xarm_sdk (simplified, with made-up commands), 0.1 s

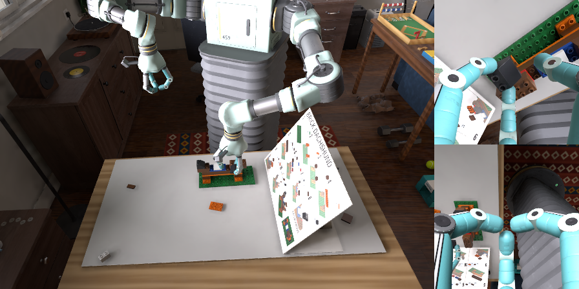R 419 -181 341, 0 0 -100, -100 1 0, 10, tips 0 -13 133, 11 7 133, -11 6 133. L 484 156 134, 0 0 -100, 39 -92 0, 44, tips 0 43 146, 21 -9 150, -21 -9 150. Base. Camera 1120 458 906, -63 -36 -68, -45 89 -5
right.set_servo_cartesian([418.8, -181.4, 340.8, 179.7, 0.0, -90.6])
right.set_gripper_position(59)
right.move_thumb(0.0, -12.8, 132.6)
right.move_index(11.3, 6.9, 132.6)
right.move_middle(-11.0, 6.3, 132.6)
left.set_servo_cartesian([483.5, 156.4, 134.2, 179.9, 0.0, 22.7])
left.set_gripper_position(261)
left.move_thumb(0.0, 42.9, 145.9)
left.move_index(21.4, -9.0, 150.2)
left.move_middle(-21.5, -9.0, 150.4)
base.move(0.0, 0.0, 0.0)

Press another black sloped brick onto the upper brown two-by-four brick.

right.set_servo_cartesian([418.9, -181.6, 340.8, 179.7, -0.1, -90.6])
right.set_gripper_position(60)
right.move_thumb(0.0, -13.0, 133.1)
right.move_index(11.3, 6.6, 132.8)
right.move_middle(-11.7, 6.6, 132.9)
left.set_servo_cartesian([468.8, 148.9, 143.0, 179.9, 0.3, 0.7])
left.set_gripper_position(170)
left.move_thumb(0.0, 43.1, 145.3)
left.move_index(9.7, -6.8, 146.8)
left.move_middle(-9.8, -7.1, 146.9)
